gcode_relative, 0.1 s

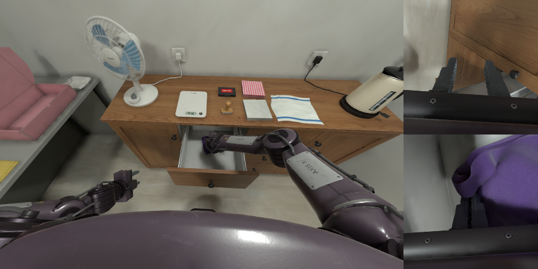R 638 -40 597, 70 -1 -71, -71 0 -70, 3. L 311 319 730, 58 0 -82, 81 10 57, 39. Base. Head 3 54. Camera 127 6 1355, 58 3 -81, 5 -100 0

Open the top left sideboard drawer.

T1 G91 G1 X0.0 Y0.0 Z0.0 A0.0 B0.0 C0.0 S4.8
